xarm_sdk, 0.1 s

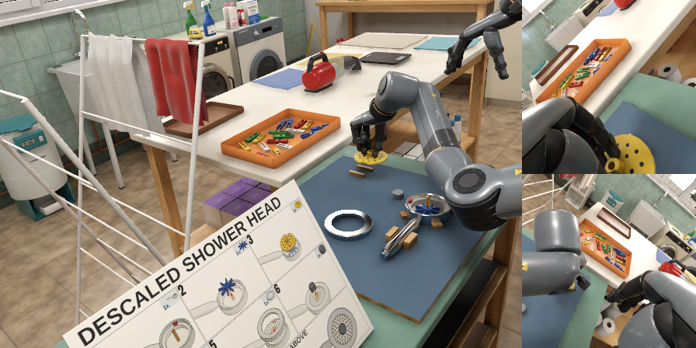R 505 11 314, 0 0 -100, 100 0 0, 96, tips 17 -13 122, 29 106 123, 6 107 125, -18 107 121. L 716 117 103, 1 1 -100, -98 18 -1, 11, tips 17 -32 123, 25 -60 125, 6 -58 124, -13 -41 58. Base. Camera 40 1001 633, 71 -54 -46, -65 -75 -13
right.set_servo_cartesian([505.3, 11.1, 313.6, -180.0, -0.1, 90.0])
right.set_gripper_position(850)
right.move_thumb(16.8, -12.7, 121.9)
right.move_index(29.1, 106.0, 123.5)
right.move_middle(5.6, 107.0, 124.6)
right.move_ring(-18.0, 106.8, 121.1)
left.set_servo_cartesian([716.1, 116.5, 102.6, -179.6, 0.4, -100.6])
left.set_gripper_position(98)
left.move_thumb(16.9, -31.8, 123.4)
left.move_index(24.7, -60.4, 124.8)
left.move_middle(5.6, -58.3, 124.3)
left.move_ring(-13.4, -41.0, 58.1)
base.move(0.0, 0.0, 0.0)

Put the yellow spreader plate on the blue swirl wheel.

right.set_servo_cartesian([505.3, 11.1, 313.5, -180.0, 0.0, 90.0])
left.set_servo_cartesian([677.4, 127.4, 101.8, -179.9, 0.0, -118.4])
left.set_gripper_position(0)
left.move_thumb(17.9, -41.2, 120.9)
left.move_index(24.7, -54.9, 123.0)
left.move_middle(5.6, -54.8, 122.3)
left.move_ring(-13.3, -41.9, 57.2)
base.move(0.1, 0.0, 0.0)
